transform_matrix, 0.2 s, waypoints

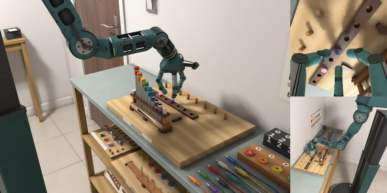R 487 -193 86, -1 0 -100, -97 22 1, 40, tips 0 -28 152, 24 14 153, -24 14 152. Base. Camera -360 -800 573, 67 60 -44, 65 -76 -5
matrix: -0.224 -0.975 -0.010 0.487 -0.975 0.224 0.002 -0.193 0.000 0.011 -1.000 0.086; gripper: 0.040; thumb: 0.000 -0.028 0.152; index: 0.024 0.014 0.153; middle: -0.024 0.014 0.152
base: 0.000 0.000 0.000

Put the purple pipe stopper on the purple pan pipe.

matrix: -0.222 -0.975 -0.004 0.488 -0.975 0.222 0.000 -0.192 0.001 0.003 -1.000 0.080; index: 0.025 0.014 0.153; middle: -0.025 0.014 0.152
